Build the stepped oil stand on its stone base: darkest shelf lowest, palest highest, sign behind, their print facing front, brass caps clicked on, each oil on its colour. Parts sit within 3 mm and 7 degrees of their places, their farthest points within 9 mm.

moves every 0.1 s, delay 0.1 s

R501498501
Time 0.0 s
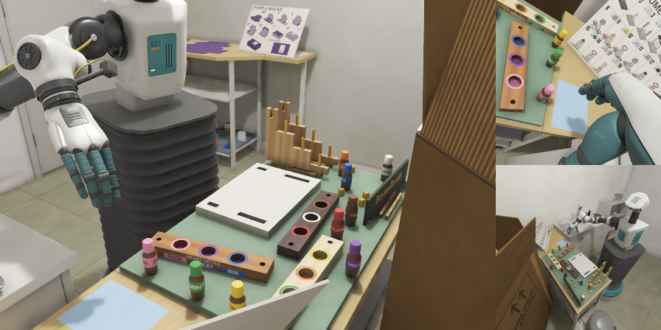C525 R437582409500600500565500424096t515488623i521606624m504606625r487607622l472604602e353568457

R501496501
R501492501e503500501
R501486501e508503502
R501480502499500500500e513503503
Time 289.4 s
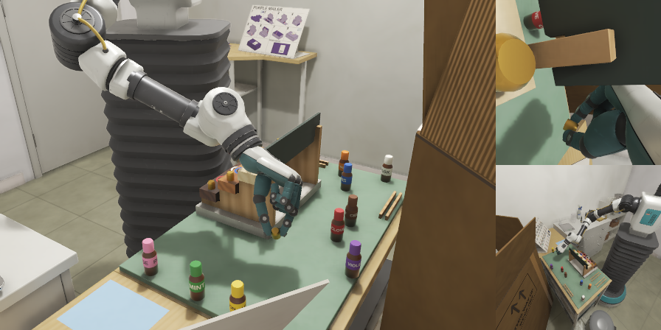C525 R512599398494581441600500491004t517532625i516557626m507545565r490542558l479542552e422528455

R449509514487502501500
R447513520490501501500i502485495
R448515524493501500500
R451518527496501500500
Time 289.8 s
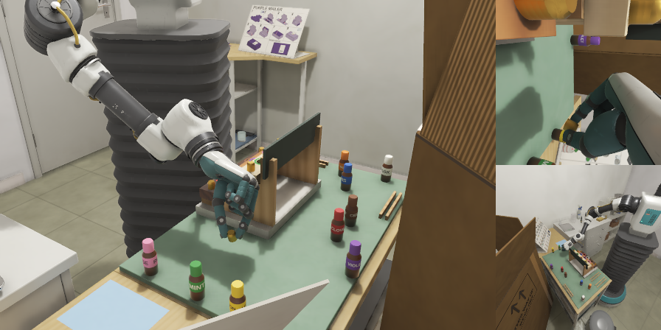C525 R492603402491568428599500488004t517532625i516557626m507545563r490543556l478542551e411521455

R455519528497501501500
R464520525t501514496i502486495r500501499
R475518519t501510497i502489496
R487513511499500500500t500509498i501491497m500500501r501500500
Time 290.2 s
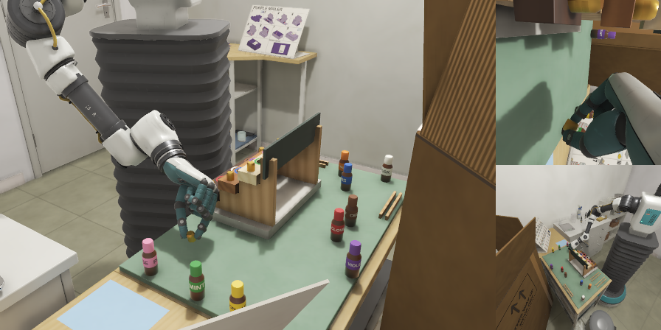C525 R474610413490565424599500487004t517532625i516557626m507545563r490543556l478542551e401521462

Rt500508498m500499502r500499502l501500501
R501500501500500500500m500499503l501499502
R502498500r500499502
Rl500499502
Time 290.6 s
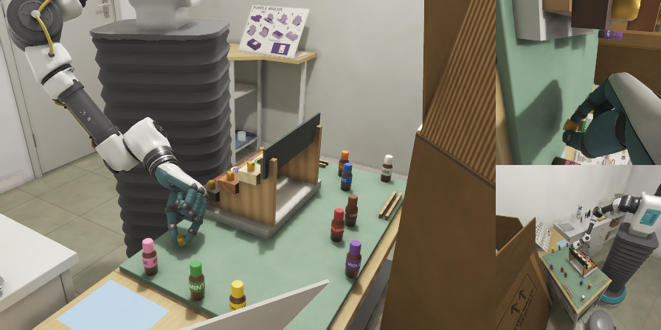C525 R471614415490564424599500487004t517531625i516557626m507544565r490542557l479541552e399524466

hold
hold
R502498501
R503498500
hold
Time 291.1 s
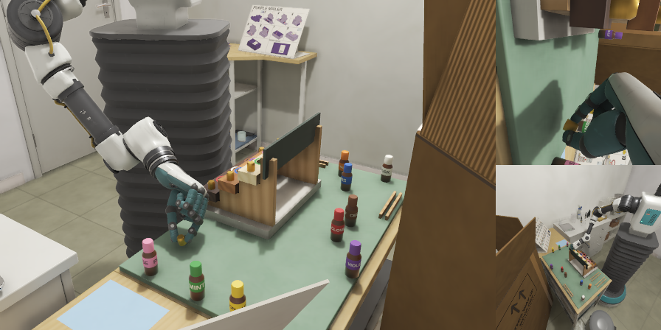C525 R471614415490564424599500487004t517531625i516557626m507544566r490542559l478540554e399524466

hold
hold
R501504501
R501509501
R501509501
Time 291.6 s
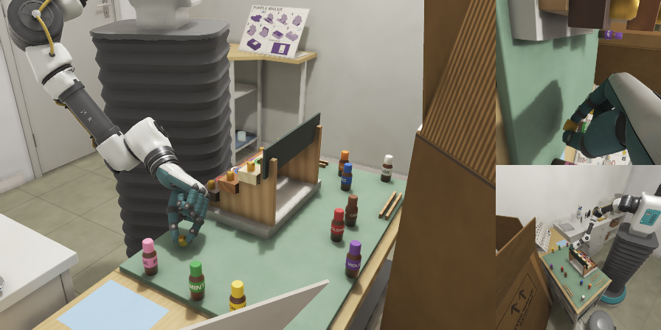C525 R471614415490564424599500487004t517531625i516557626m507544566r490542559l478540554e399524466

R501505501
R501502501
hold
hold
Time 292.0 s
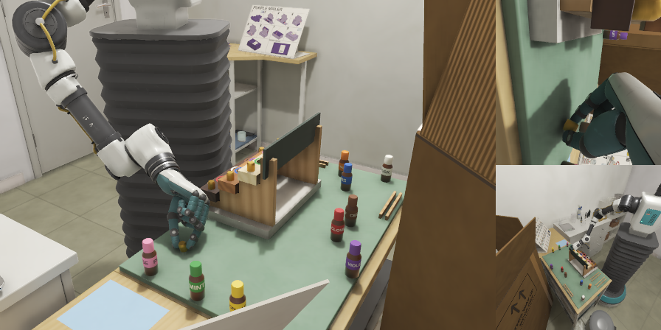C525 R471618415490564424599500487004t517531625i516557626m507544566r490542559l478540554e400528468

hold
Rt500505499i500495499
Rt501500500i500499500
Rt500498500i500502500
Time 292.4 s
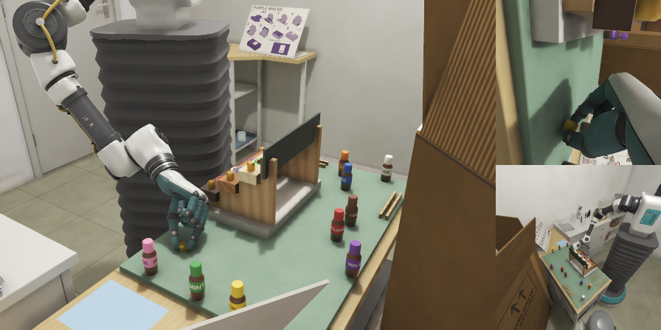C525 R471618415490564424599500487005t517531626i516558627m507544566r490542559l478540554e400528469

Rt500496500i500504500
Rt499491499i499511499m500500502r500500502l500500501
Rt499493499i499510499r500500503l500499503
Rt499498499i499506499r500500504l500499504
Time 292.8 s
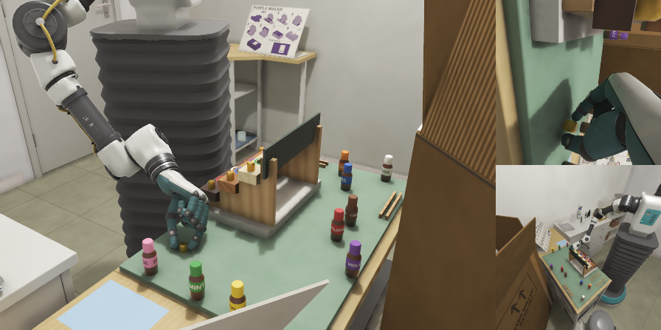C525 R471618415490564424599500487014t516525625i515564626m507544567r490542560l478540554e400528468

Rt499502500m500500502l501499504
Rt499503500i500499500
Rt499502500m499500502r500500502
Rm499500502l500500501
Rl500500501
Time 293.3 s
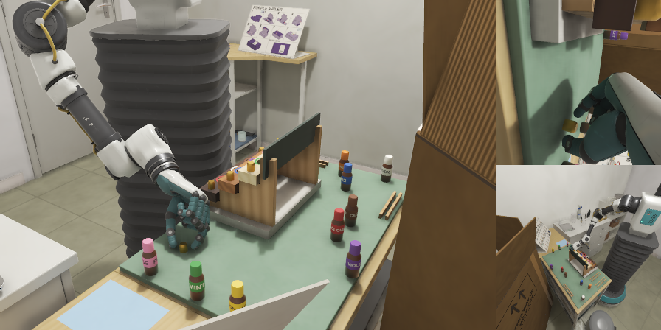C525 R471618415490564424599500487015t515526625i515568626m506544569r490542564l479539559e400528468

Rt500501500m500500502r500499501
R501497501m500500502
R501491501m500500502r500499501
R501482501m500500502r500499501
R501473501m500500502
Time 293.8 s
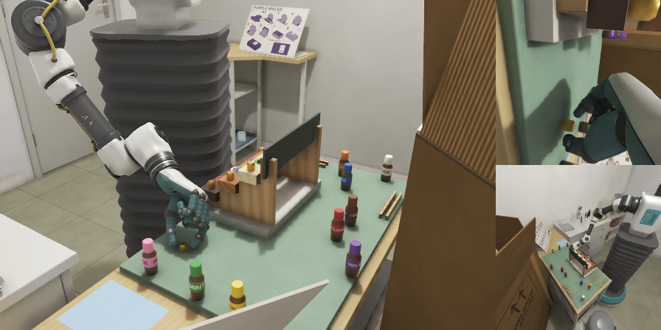C525 R471616415490564424599500487014t515527625i515568626m506543572r490541565l479539559e400527468

R501469501m500500502
R502472501
R502479501
R501488501
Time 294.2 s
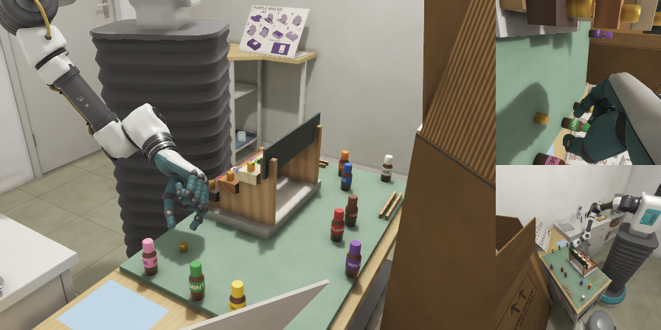C525 R471606415490565424599500487014t515527625i515567626m506543574r490540566l479539559e400515459

R501494501
hold
hold
hold
B498503498
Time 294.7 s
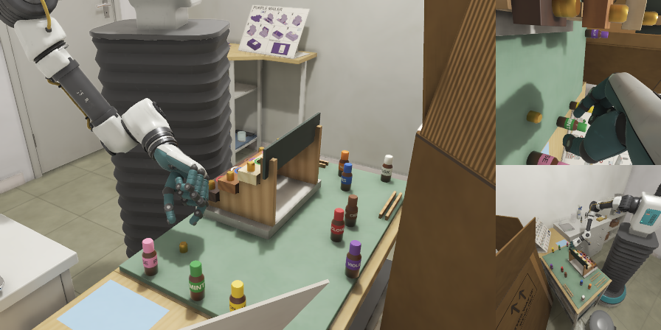C525 R471604415490564424599500487014t515527625i515567626m506543574r490540566l479539559e401510456

B492510490
B484520480
B477530470
B472536464
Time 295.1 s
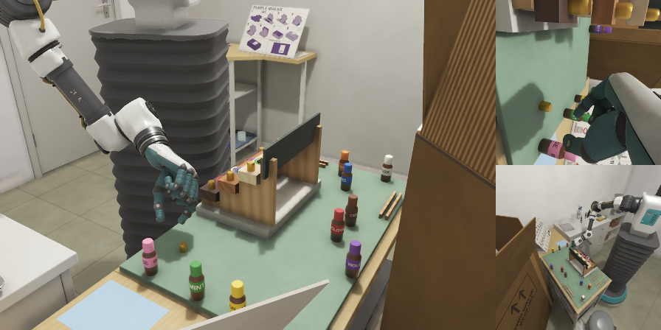C525 R463605419487565425599500483014t515527625i515567626m506543574r490540566l479539559e396510462

B470538462
B472536465
B477530470
B484521479
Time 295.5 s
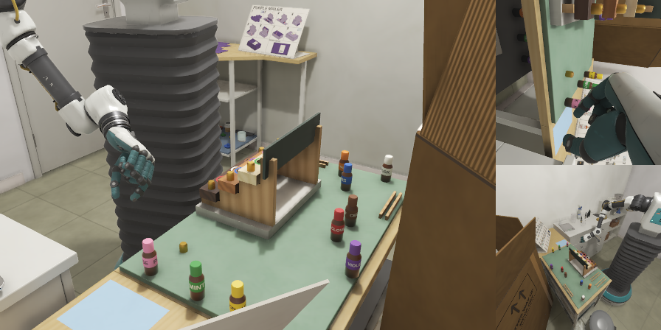C525 R437603438479564426596499473014t515527625i515567626m506543574r490540566l479539559e376510485

B493510490
hold
hold
hold
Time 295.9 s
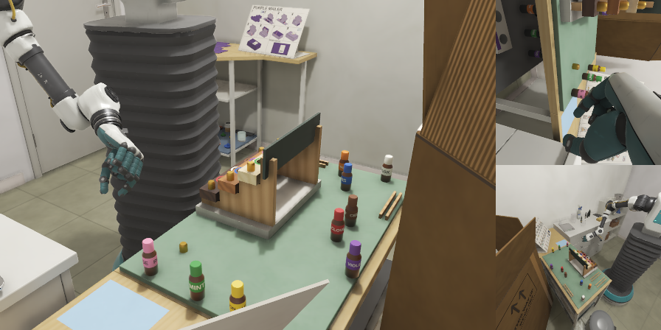C525 R432604442477564427595500470014t515527625i515567626m506543574r490540566l479539559e370511495

hold
hold
hold
hold
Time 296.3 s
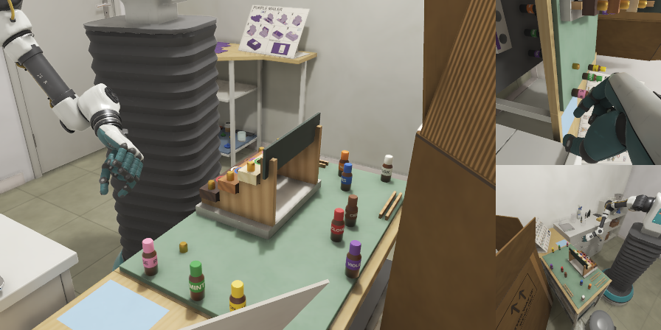C525 R432604442477564427595500470014t515527625i515567626m506543574r490540566l479539559e370510494

hold
R511502498502502500500t500501500i500498500
R522505495505505499500
R534506489509509497500
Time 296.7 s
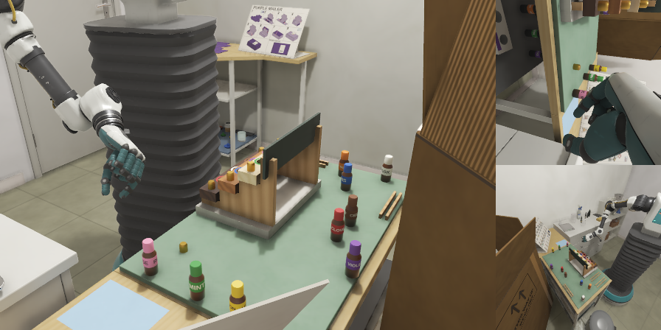C525 R434605441476565428595500469013t515527625i515567626m506543574r490540566l479539559e370512495

R540506482511512495500
R541504477512513494500
R539503474513513493500
R534500474513513493500
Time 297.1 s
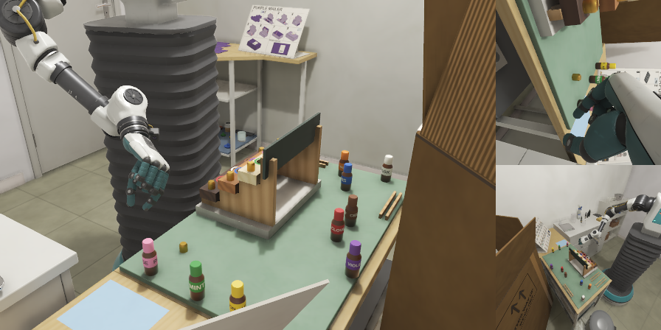C525 R448608434471577443589500454012t515528625i515566626m506543574r490540566l479539559e377526498

R530499475512514493500
R527498477512514492500
R525497478512514491500
R522497479511514490500
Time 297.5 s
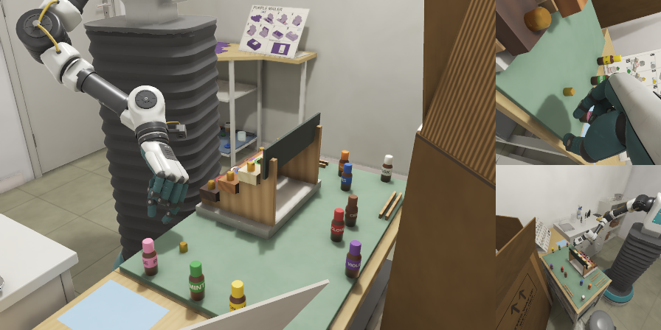C525 R459609425471588463579500438012t515528625i515566626m506543574r490540566l479539559e389534496

R520497480510514490500
R516499483510514490500
R514499485510513489500
R512500487509513489500
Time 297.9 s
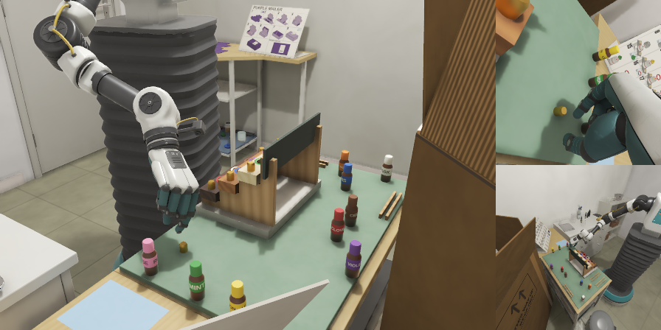C525 R467609418478596481566500425012t515528625i515566626m506543574r490540566l479539559e399538493

R510500488508514488500
R507502491508514488500
R504503494507513489500
R502503497505510491500
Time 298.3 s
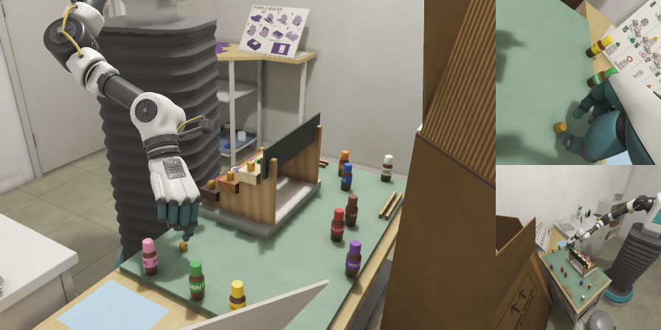C525 R471610414492600496551500414012t515528625i515566626m506543574r490540566l479539559e405538491

R500503499503507493500
R500501500502504496500
R500499501
hold
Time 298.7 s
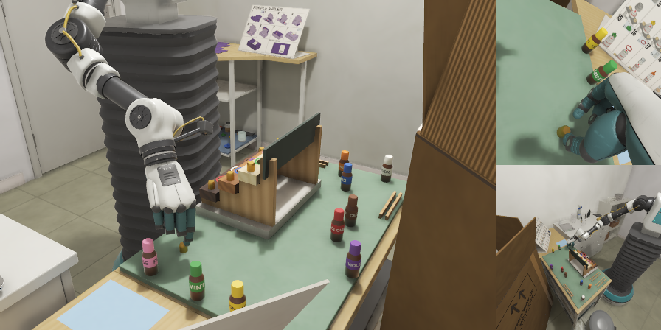C525 R471612413500600500543500410012t515528625i515566626m506543574r490540566l479539559e407539491

hold
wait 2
R499499502
hold
hold
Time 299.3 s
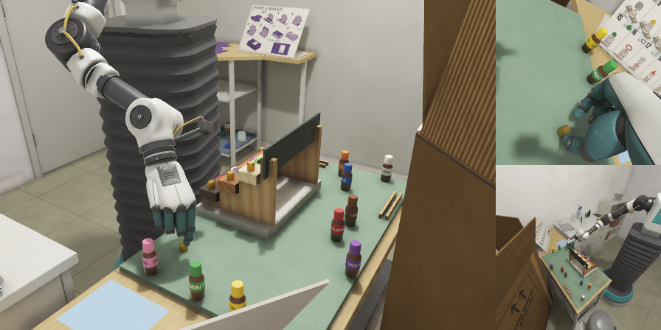C525 R471612413500600500543500410012t515528625i515566626m506543574r490540566l479539559e407538491

R500498501
hold
R500498501
R500500501
R499505502
R499509502499500500500
R500511502
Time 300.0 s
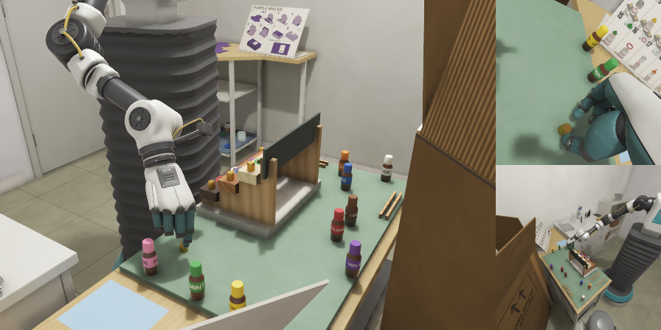C525 R470613413500600500543500410012t515528625i515566626m506543574r490540566l479539559e407539491

R501509501t500506500i500494500
R500507501
R500504502t500506500i501494500
Rt500506500i501494500
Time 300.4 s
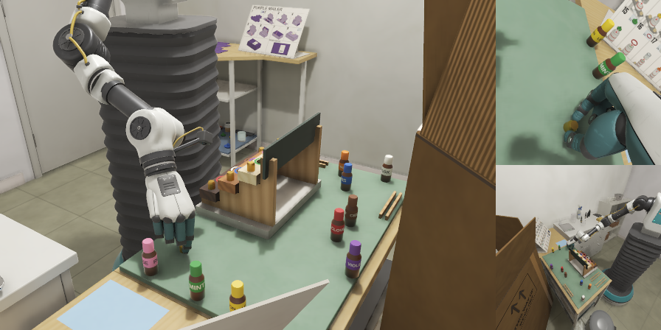C525 R470617413500600500543500410005t515532625i515561626m506543574r490540566l479539559e409542493

Rt500503499i501496499
Rt501507497i501492497m500500498r500500498l500500499
Rt501512495i502488495m500500497r500500497l501500497
hold
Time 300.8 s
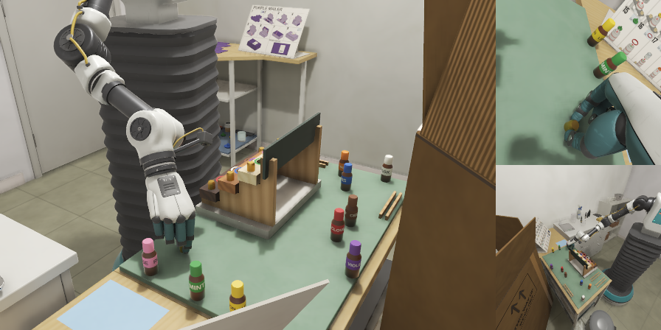C525 R470618414500600500543500410004t515533625i516559626m506543573r490540565l479539559e410542494

Rm500500497r500500497
R501496501m500500497r500500497l501500497
R501485502500502500500m500500497
R502472503500506500500m500500497r500500497
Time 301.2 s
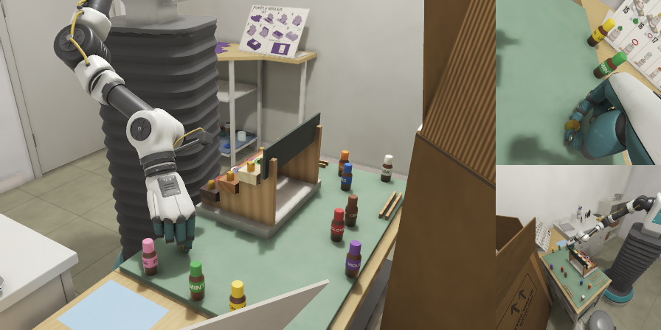C525 R471617414500600500543500410003t515534624i516559625m506544570r491540561l479539555e409542494

R507458509500512500500m500500497r500500497l500500498
R512451518500517500500
R520450528500520500500t502511497m500500497r499501498l500501498
R526455535500520500500
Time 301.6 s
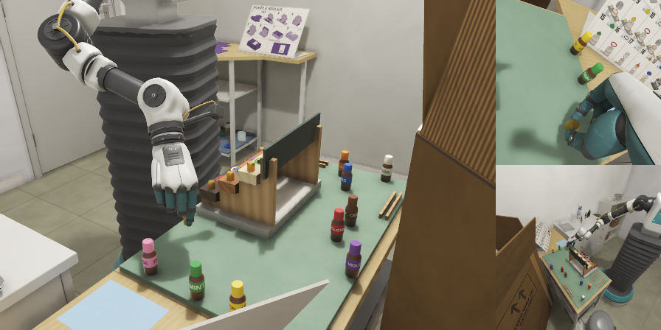C525 R474602418500600499527499404003t515534624i516559625m506544566r491540558l479539553e403536490

R531462541501519500500
R534467544501517501500m500501498r500501499l500501499
R536472546501516501500
R538476547501514501500
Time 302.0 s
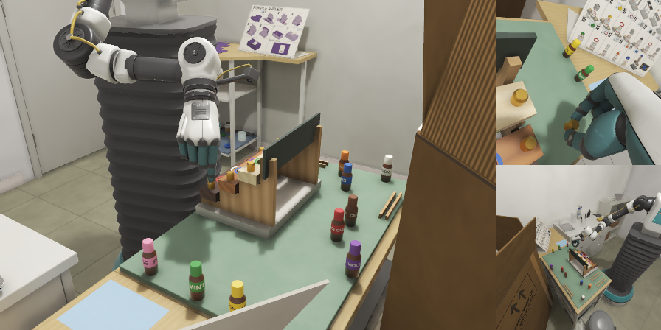C525 R485588433500600499502499400003t516533624i516559625m506544564r490541557l479541552e409542493

R540480548501513500500r500501499l500501499
R541482549500512500500
R542485548500511500500
R542488547500510501500r499502499
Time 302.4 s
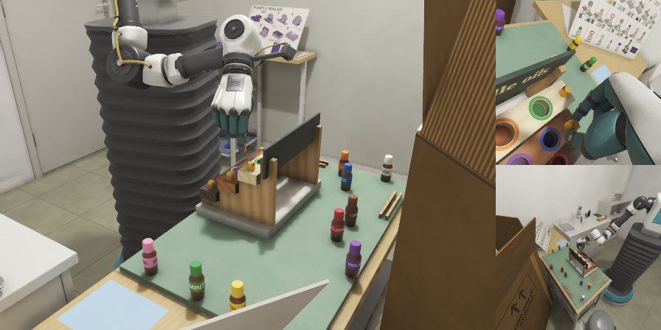C525 R501580451500600499485500401004t516533624i516559625m506545563r490542556l478542551e433555509

R543490546500509500500
R544492545500507500500
R544495542500506500500
R544497538500506500500
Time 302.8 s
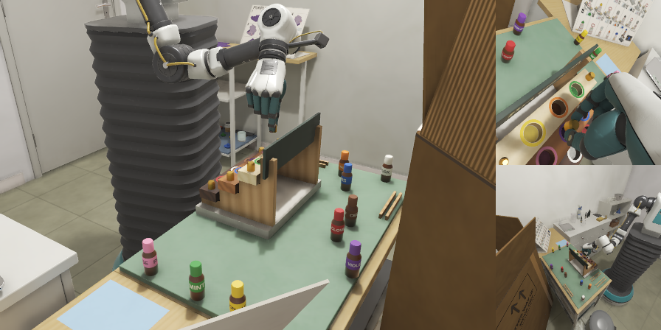C525 R518577468500600500473500404004t516533624i516559625m506545563r490543555l478542551e456556528

R536500530500505500500
R527501521500504500500
R514501511
hold
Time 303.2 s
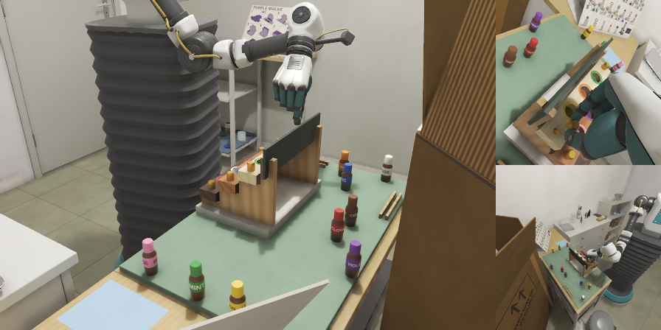C525 R531578479499600499467499406004t516533624i516559625m506545563r490543555l478542551e470551538

hold
hold
hold
R499504501
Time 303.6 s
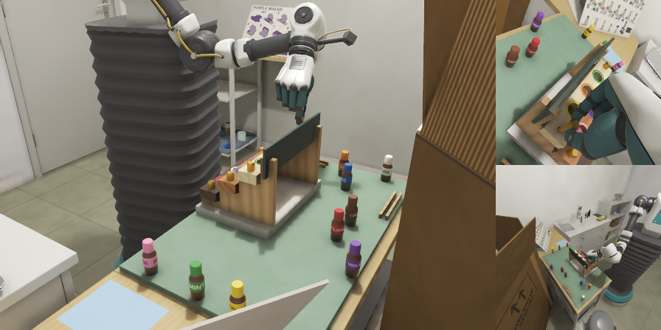C525 R532578479500600500467499406004t516533624i516559625m506545563r490543555l478542551e471551538

R498510501
R498513500
R499510500
R499507501
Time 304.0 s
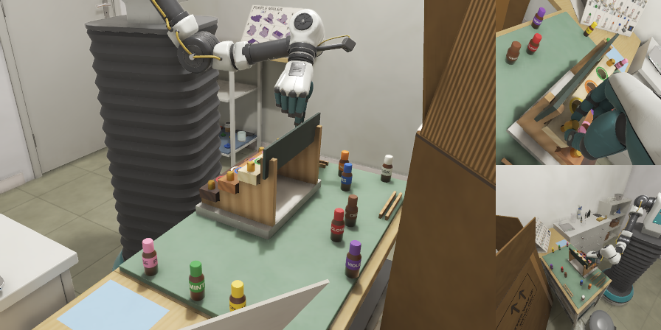C525 R532582479500600500467500406004t516533624i516559625m506545563r490543555l478542551e470551539

R499506501
R499505502
R499503501
R500501501
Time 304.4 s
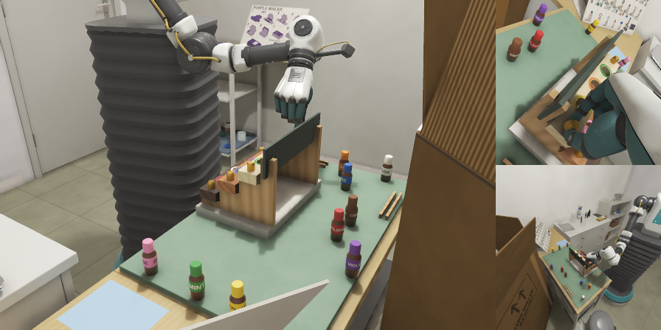C525 R532585479500600500467500406004t516533624i516559625m506545563r490543555l478542551e469552539

hold
hold
hold
Rt501506499i500495499
Rt499500500i500499500
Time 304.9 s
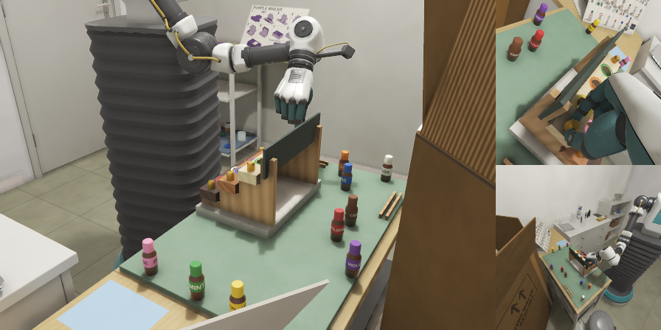C525 R532585479500600500467500406004t516533624i516559625m506545563r490543555l478542551e470552539

Rt500498500i500502500
Rt500496500i500504500
Rt501496500
Ri500503500
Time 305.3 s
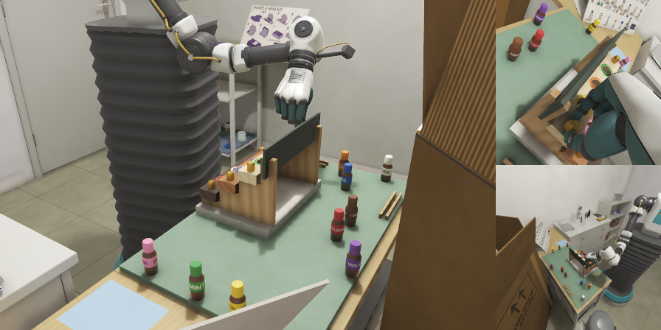C525 R532585479500600500467500406008t515530624i516562625m506545563r490543555l478542551e470552539

Rt500498500i500502500m500498503r500498504l500498504
R499498502i499502500m500499507l500499503
Rm500499505r500498507l501498506
Rm500500503r500500504l501499503
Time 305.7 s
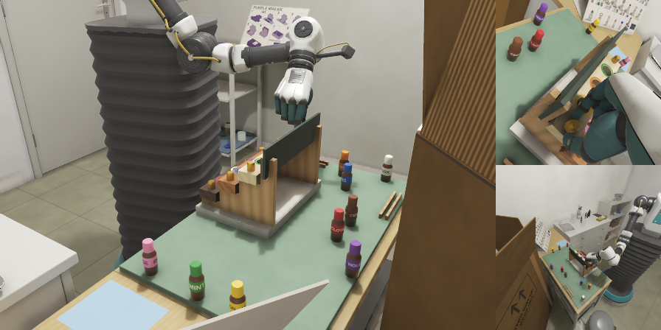C525 R532585479500600500467500406011t516528624i516565626m507543567r490541559l478540554e469552539

R499494501m500500502r500500503l500500502
R499487501r500500502l500500502
R498482497m500500502r500500502
R496484490m500500502r500500502
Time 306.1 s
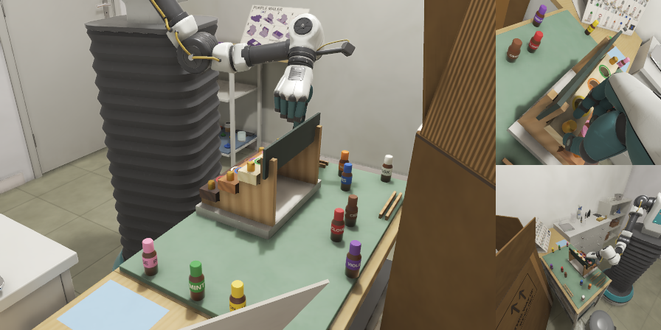C525 R531583479500600500467500406012t516528624i515566626m507543570r490541563l478540557e470552539

R496491487m500500502r500500502l501500502
R496497489m500500502
R498501495m500500502
R498504499m500500502r500499501
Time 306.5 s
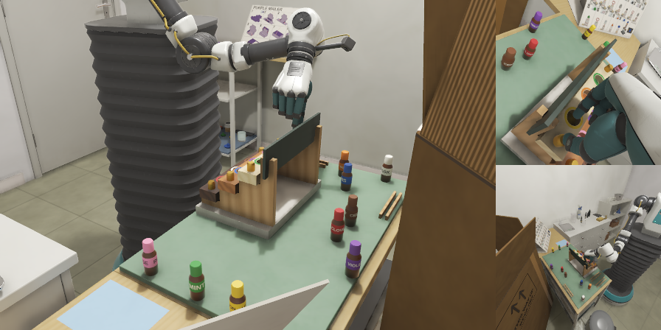C525 R530580474500600500467500406011t516528624i515566626m507543572r490541565l479539559e470551535

R499506502
R499508502m499501501
R499510502
R498513502
